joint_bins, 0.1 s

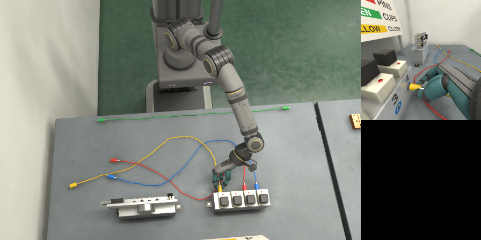R joints -29 56 -3 71 116 -63 -2, 637 109 49, 72 -9 -69, -12 -99 0, 1, tips 11 30 103, 13 50 105, 6 38 53. Torso joints 540. Base. Camera 853 -57 1282, -37 3 -93, 7 100 0

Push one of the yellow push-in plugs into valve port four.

129 130 128 125 128 128 127 2 130 128 129 128 128 128 128 128 128 128 128 128 128
